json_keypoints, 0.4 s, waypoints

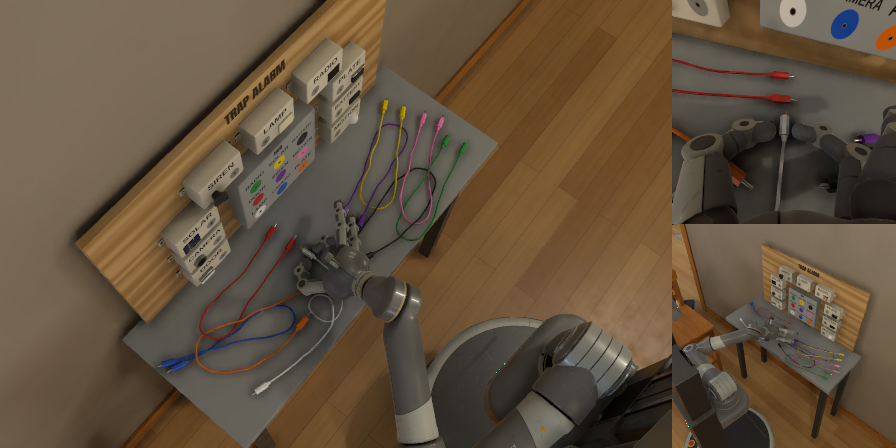R 635 209 12, 84 6 -54, 16 -98 14, 19, tips 0 -22 158, 30 124 157, 0 20 160, -30 125 157. Base. Camera 237 573 1490, 25 -29 -92, -70 -71 3
{"arm": {"points": [534.1, 202.0, 76.6, 631.6, 228.1, 8.9, 637.9, 190.0, 14.4], "thumb": [0.0, -22.2, 157.5], "index": [30.3, 124.4, 156.9], "middle": [0.0, 20.1, 160.0], "ring": [-30.3, 125.1, 156.6]}, "base": [0.0, 0.0, 0.000]}

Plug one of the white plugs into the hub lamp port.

{"arm": {"points": [534.1, 202.0, 75.9, 632.3, 224.8, 8.9, 637.4, 193.6, 13.3], "thumb": [0.0, -17.2, 157.5], "index": [30.3, 124.3, 157.3], "middle": [0.0, 15.1, 160.0], "ring": [-30.3, 125.0, 157.2]}}
